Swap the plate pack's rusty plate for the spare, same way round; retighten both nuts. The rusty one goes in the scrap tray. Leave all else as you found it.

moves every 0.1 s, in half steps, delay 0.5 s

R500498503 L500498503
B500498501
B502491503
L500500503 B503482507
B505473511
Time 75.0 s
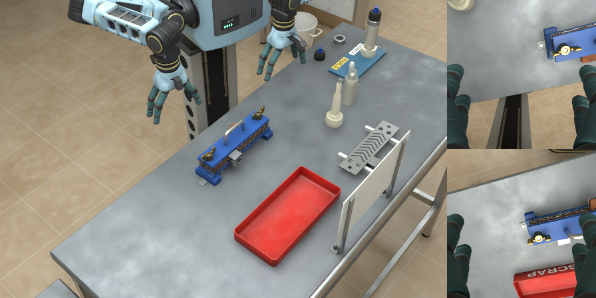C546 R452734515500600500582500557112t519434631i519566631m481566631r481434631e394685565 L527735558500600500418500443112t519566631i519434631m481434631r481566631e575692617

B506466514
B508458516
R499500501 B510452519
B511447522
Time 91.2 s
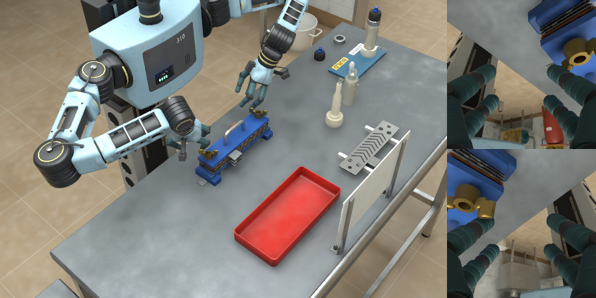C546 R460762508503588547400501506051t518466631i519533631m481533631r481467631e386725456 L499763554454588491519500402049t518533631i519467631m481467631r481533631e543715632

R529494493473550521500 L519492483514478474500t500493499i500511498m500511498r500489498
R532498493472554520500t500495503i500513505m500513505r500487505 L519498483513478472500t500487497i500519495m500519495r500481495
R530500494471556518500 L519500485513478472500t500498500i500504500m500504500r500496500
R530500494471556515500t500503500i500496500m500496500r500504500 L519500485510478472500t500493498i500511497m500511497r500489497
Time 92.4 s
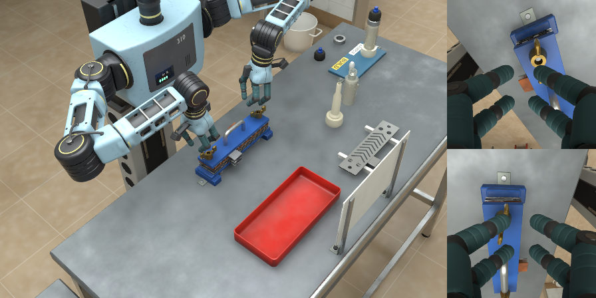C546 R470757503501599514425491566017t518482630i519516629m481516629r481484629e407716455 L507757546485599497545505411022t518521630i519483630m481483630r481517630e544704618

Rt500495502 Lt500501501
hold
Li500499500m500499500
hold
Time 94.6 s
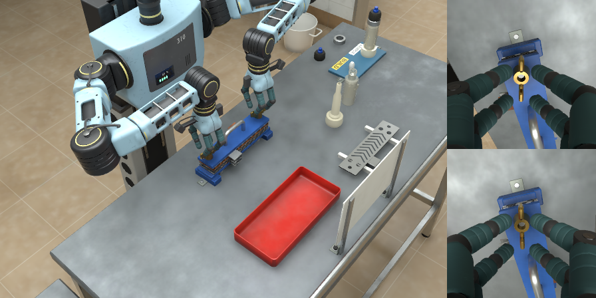C546 R474760502500600500441500580017t518483631i519516631m481516631r481484631e414715456 L510761544500600500557500418018t518517631i519483631m481483631r481517631e544702612

Rt500505500i500496500m500496500r500504500 Lt500495500i500505500m500505500r500496500
Rt500501500i500501500m500496500r500504500 Lt500499500i500499500m500499500r500496500
Rt500502500i500499500m500499500r500501500 Lt500498499i500502499m500502499r500499499
Rt500507497i500490496m500491496r500509496 Lt500493496i500511495m500510495r500491496
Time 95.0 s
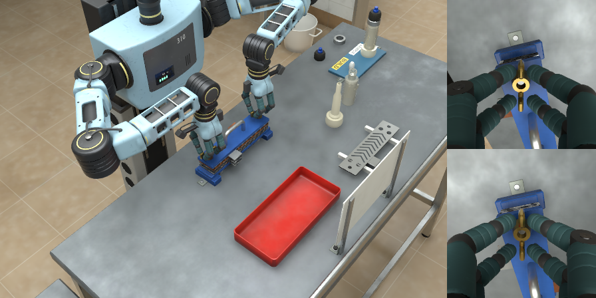C546 R474765502500600500439500580008t518488631i519513631m481513631r481487631e413717456 L510765544500600500557500418008t518512631i519488631m481488631r481513631e545703612

Rt500512494i500481491m500483491r500516491 Lt500488494i500520491m500519491r500484492
Rt500515492i500477488m500478488r500521488 L497498503t500485493i500524487m500523488r500479489
R499494501m500480489r500520489 L497492503t500486493
R499488501500492500500t500513493m500480489 L499488501500492500500i500522488m500521489
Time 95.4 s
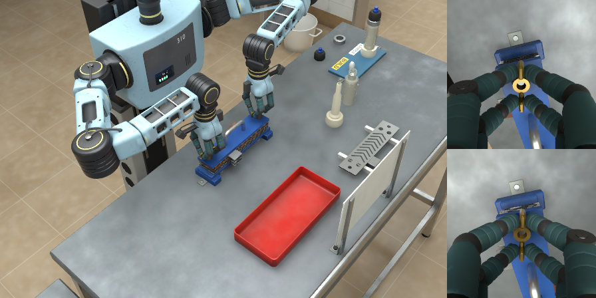C546 R474765502500600500439500580004t518491632i519512631m481510631r481490631e413717456 L510765544500600500557500418004t518509631i519489632m481489631r481510631e545703612

R499488501499456499500r500519490 L499488501500456500500
R499492501499416499500 L499492501500414500500
R499496501500380500500 L499496501500380500500
R499494501500368500500 L499494501500368500500e496482501
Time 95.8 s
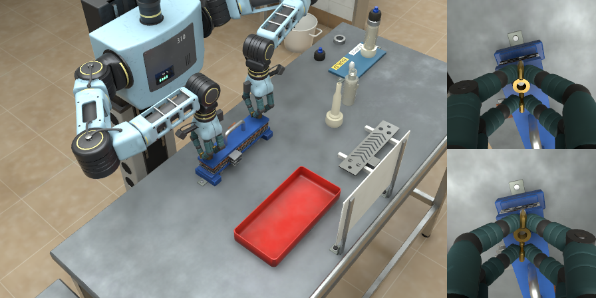C546 R474765502500600500439500580000t518494631i519510631m481509630r481492630e413717456 L510765544500600500557500418000t518507630i519491631m481492630r481509630e545703612

R499488501500388500500 L499488501500390500500
R499478501500422500500 L499478501500422500500
R497468503500456500500 L499468501500456500500
R497462500500482500500 L500462503500482500500
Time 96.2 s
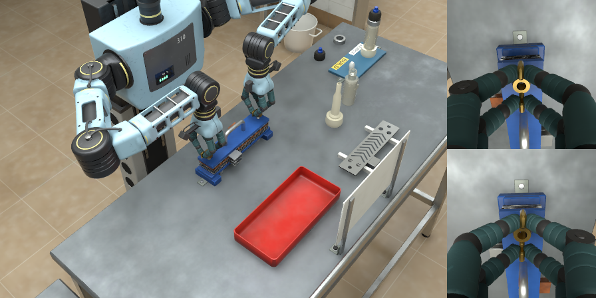C546 R474763502500600500420500560000t518493630i519510631m481508630r481492630e413716456 L510763544500600500577500436000t518507630i519491631m481492630r481509630e544703612

R492468494500502500500 L505468509500502500500
R484482485500516500500 L513480518500516500500
R473492473500530500500 L523492528500528500500
R466496466499538499500 L529498538500536500500
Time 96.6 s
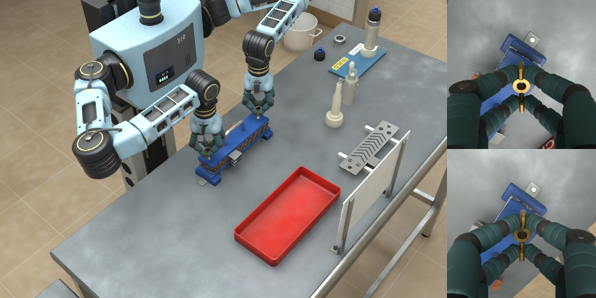C546 R474761502500600500400500507000t518493630i519510631m481508630r481492630e414717456 L510761544500600500599500489000t518507630i519491631m481492630r481509630e544700612

R462498461500546500500 L535500544500542500500
R460498458500548500500 L537498547500546500500
R458500457500548500500 L539498549501546499500
R458500457499548501500 L539500549501546499500
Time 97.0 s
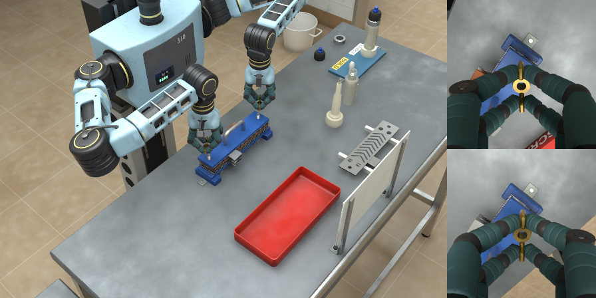C546 R472757500500600500400500509000t518493630i519510631m481508630r481492630e411715456 L512757546500600500599500487000t518507630i519491631m481492630r481509630e543699616

R458500457499548501500e438496502 L540502547501546499500
R460504458499548501500 L539508546501546499500
R464532463500544500500 L533538540500540500500
R469564469500536500500 L525572534500532500500
